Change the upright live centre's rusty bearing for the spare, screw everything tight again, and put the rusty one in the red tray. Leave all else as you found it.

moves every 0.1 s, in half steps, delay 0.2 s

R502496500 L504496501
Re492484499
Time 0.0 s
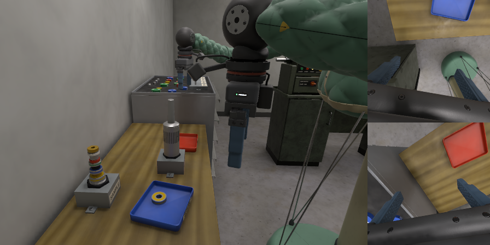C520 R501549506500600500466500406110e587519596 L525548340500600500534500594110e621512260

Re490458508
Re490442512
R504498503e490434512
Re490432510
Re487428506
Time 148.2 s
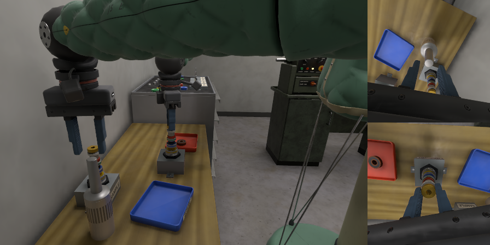C520 R489567417500600499522499402026e545480528 L452552347500600501400500491036e560487279

R504496503502592500500
R502498502502614500500
R502496500500614500500
R504496503500614500500
R504496503500614500500
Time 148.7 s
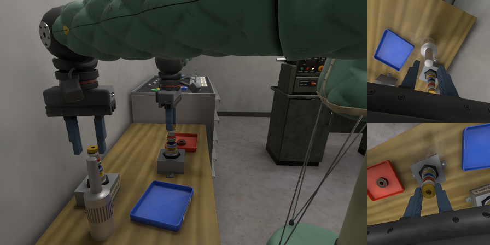C520 R489567417500600500450500413026e545479528 L452552347500600501400500491036e560487279

R502496502500614500500e497498481
R502496502502612500500
R502496502502614502500
R502496502502614502500
R502496502500614500500
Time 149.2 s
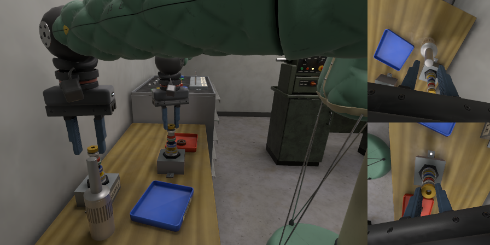C520 R489567417500600500400500499026e545477527 L452552347500600501400500491036e560486279

R502496502500614500500
R502496502502614500500
R502496502502614500500e496494475
R502496502502612502500
R502496502502616500500
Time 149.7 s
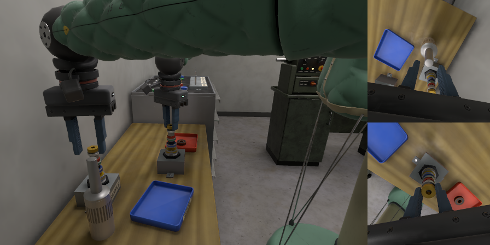C520 R489567417501600500440501580026e545474526 L452552347500600501400500491036e560486279

R502496502502614500500
R502496502502614500500
R504498503502614500500
R504498503502614500500
R504498503502612500500
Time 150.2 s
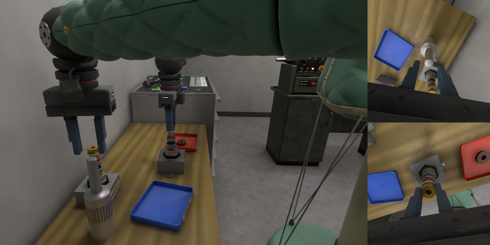C520 R489567417501600499540500592026e545471525 L452552347500600501400500491036e560486279

R504498503502612500500
R502496502502616500500e497490471
R502496502502608500500
R504496503500576500500
R504496503500544500510
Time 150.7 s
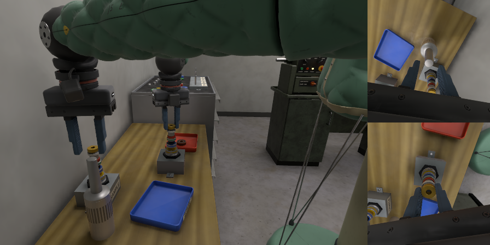C520 R489567417500600500600500504026e545465523 L452552347500600501400500491036e560486279

R502496502500518500500
R502496502500506500500
R504498501500502500500
R504498501
hold
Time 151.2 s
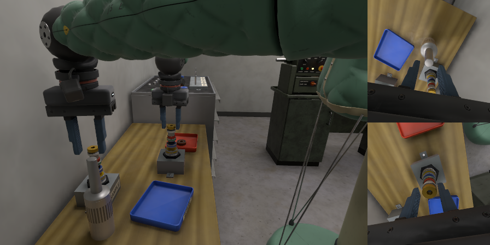C520 R489567418500600500599500483036e545464523 L452552347500600501400500491036e560486279

hold
hold
hold
R504496501500454500500
R504496501500408500500
R502496502500388500500
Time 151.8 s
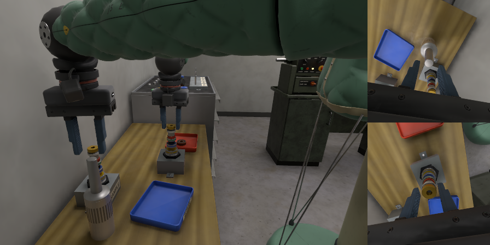C520 R489567417500600500600500505036e545465523 L452552347500600501400500491036e560486279

R502498502500386500500
R504498501500386500500
R504496503500386502500
R504496503500386502500
R504498501500388500500
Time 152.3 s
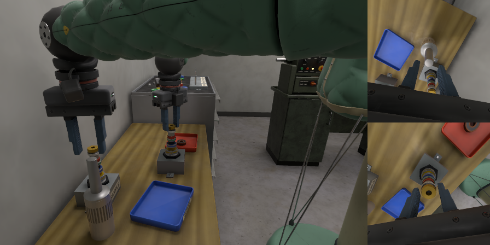C520 R489567418500600500546500589036e545471525 L452552347500600501400500491036e560486279

R504498499500384500500
R502496500500386500500e497522485
R502496502500386500500
R502496500500388500500
R504496501500384500500
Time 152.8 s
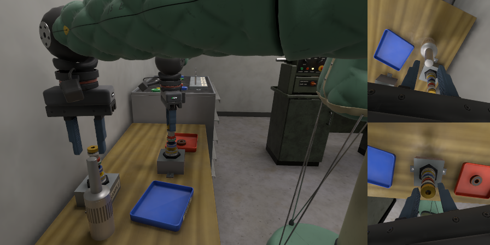C520 R489567417500600501447500585036e545474526 L452552347500600501400500491036e560487279

R504496503500384500500
R504498503498384500500
R502498502498388500500
R502496500500388500500
R502496500500388502500e498514487
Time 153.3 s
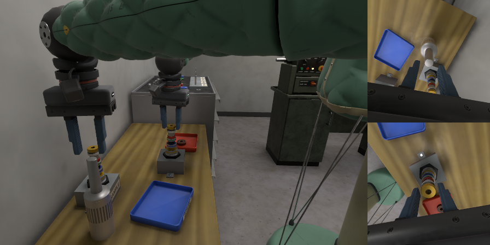C520 R489567417500600500400500506036e545478527 L452552347500600501400500491036e560487279

R504498501500388500500
R504496503500386500500
R504496501500388500500
R502496502500386500500
R502498500500386500500
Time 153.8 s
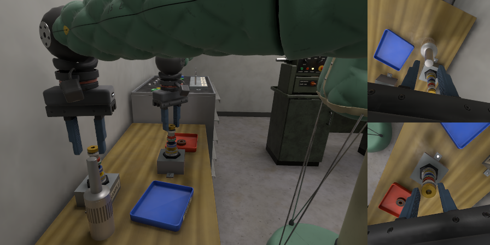C520 R489567417500600500444500417036e545479528 L452552347500600501400500491036e560486279

R502498500500392500500
R504496501500422500500
R504496503500458500463
R504496503500482500500
R502496500500494500500
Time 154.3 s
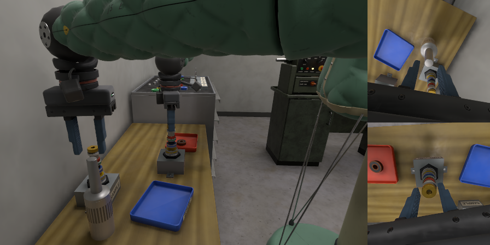C520 R489567417500600500519500402036e545481528 L452552347500600501400500491036e560486279

R502496500
hold
hold
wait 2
R502496502498546502500
R502496502498592502500e497502485
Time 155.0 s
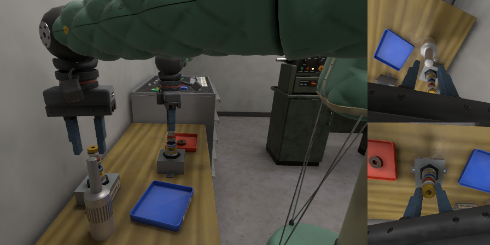C520 R489567417500600500522500402027e545481528 L452552347500600501400500491036e560486279

R502496500500612500500
R502496500500614500500
R502496500500614502500
R502496502500614502500
R504496503500612502500
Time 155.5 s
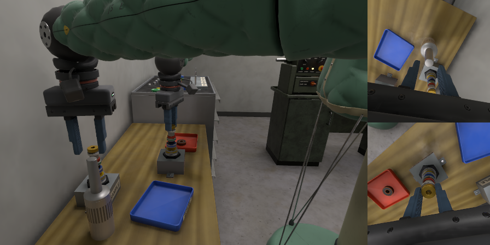C520 R489567417501600500441501419027e545479527 L452552347500600501400500491036e560487279

R502496502500614502500
R502496502500614502500
R502496502500614502500e498498486
R502496502500612502500 Le484500511
R502496502502616502500
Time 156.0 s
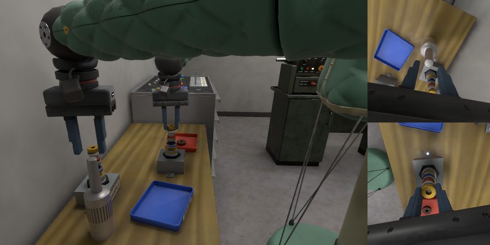C520 R489567417501600500402501519027e545477527 L452552347500600501400500491036e560487279

R502496502502614502500
R502496502502614502500
R501496504502614502500
R501496504502616500500
R501496504502616500500
